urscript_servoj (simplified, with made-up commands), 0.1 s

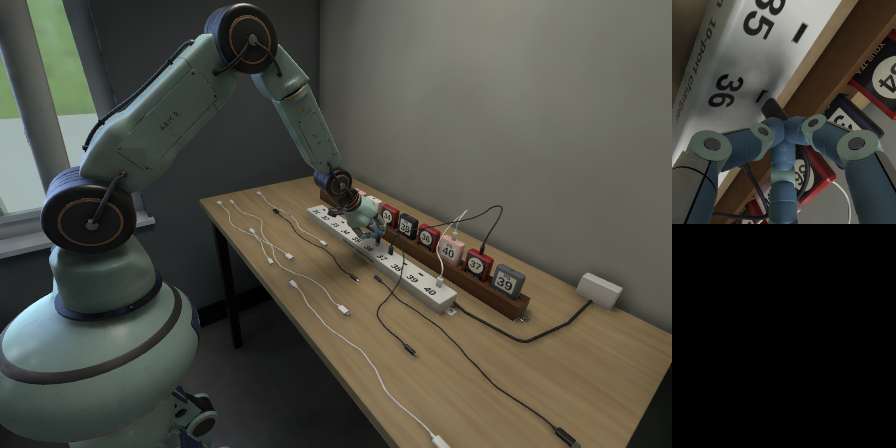R joints 3 37 110 3 -11 -6, 623 -32 84, 63 -4 -77, 77 2 63, 0, tips 0 -7 147, 7 4 146, -7 3 147. Torso joints 314. Base. Camera 28 -621 556, 53 70 -48, 81 -59 3
servoj([0.0452, 0.6518, 1.9174, 0.0607, -0.1959, -0.1101])
rq_move(255)
set_thumb([0.000, -0.007, 0.147])
set_index([0.007, 0.004, 0.146])
set_middle([-0.007, 0.003, 0.147])
set_torso([0.314])
set_base([0.000, 0.000, 0.0000])

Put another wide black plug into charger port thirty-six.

servoj([0.0452, 0.6586, 1.9162, 0.0589, -0.2013, -0.1081])
set_thumb([0.000, -0.001, 0.144])
set_index([0.000, 0.000, 0.142])
set_middle([0.000, 0.000, 0.143])
